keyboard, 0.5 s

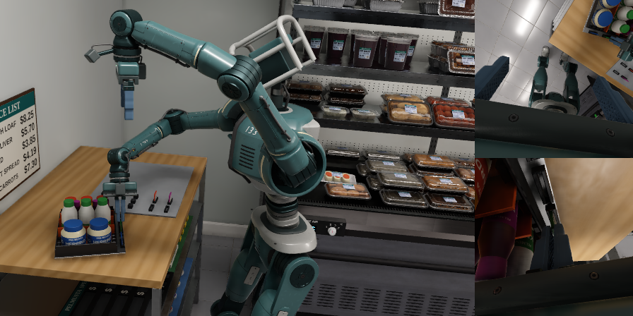R -336 791 1468, 12 90 -43, 96 0 27, 3. L -254 330 1191, 0 100 0, -28 0 96, 110. Base. Camera 850, 3 35 94, 100 -7 0

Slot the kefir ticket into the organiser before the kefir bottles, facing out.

R> f3 i1 j1 x3
